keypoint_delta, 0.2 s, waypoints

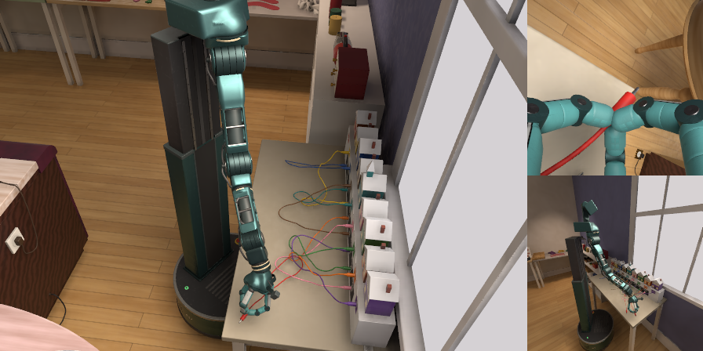R -35 1241 702, -37 75 -55, -93 -33 17, 2, tips 0 -10 137, 5 3 134, -10 6 137. Base. Camera 1309, 1 67 74, 100 -2 0

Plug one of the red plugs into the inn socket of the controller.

R482484478493490491501492489t500506495i494497496m508495493 B500500500
